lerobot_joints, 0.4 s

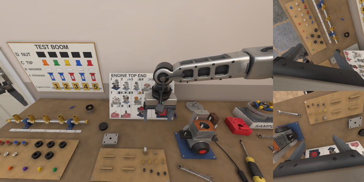R joints 109 39 -113 108 -79 76 -106, 418 -151 192, -1 -1 -100, 16 99 -1, 92. L joints 135 75 -118 116 -88 91 -99, 410 361 311, 27 11 -96, 66 -74 10, 110. Torso joints 446. Base. Camera 128 -14 538, 82 -13 -55, -16 -99 0
{"right_j1.pos": 109.0, "right_j2.pos": 38.5, "right_j3.pos": -113.3, "right_j4.pos": 107.9, "right_j5.pos": -78.8, "right_j6.pos": 75.8, "right_j7.pos": -105.7, "right_grip.pos": 84, "left_j1.pos": 134.9, "left_j2.pos": 75.1, "left_j3.pos": -118.1, "left_j4.pos": 116.3, "left_j5.pos": -88.5, "left_j6.pos": 90.9, "left_j7.pos": -99.1, "left_grip.pos": 100, "t1.pos": 445.9, "forward.pos": 0.0, "left.pos": 0.0, "turn_left.pos": 0.0}

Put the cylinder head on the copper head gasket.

{"right_j1.pos": 100.0, "right_j2.pos": 18.9, "right_j3.pos": -111.9, "right_j4.pos": 93.5, "right_j5.pos": -81.2, "right_j6.pos": 71.1, "right_j7.pos": -99.2, "right_grip.pos": 84, "left_j1.pos": 135.0, "left_j2.pos": 75.1, "left_j3.pos": -118.1, "left_j4.pos": 116.3, "left_j5.pos": -88.4, "left_j6.pos": 90.9, "left_j7.pos": -99.2, "left_grip.pos": 100, "t1.pos": 445.6, "forward.pos": -0.2, "left.pos": 0.0, "turn_left.pos": 0.0}
